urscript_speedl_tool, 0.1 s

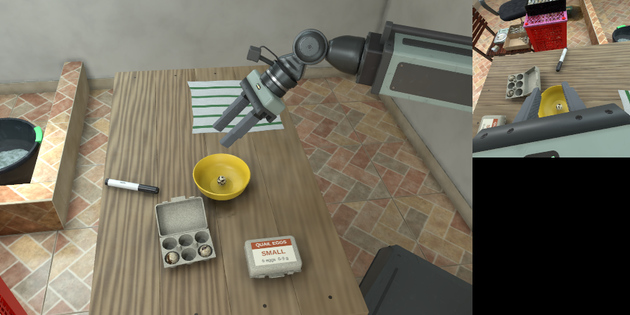R -5 578 673, -66 72 -21, -31 0 95, 45. Camera 1519, 3 70 72, 100 -4 0

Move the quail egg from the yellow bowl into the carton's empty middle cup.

speedl(in_tool([-0.073, -0.001, 0.074, 0.00, 0.00, 0.00]), a=5)
rq_move(151)
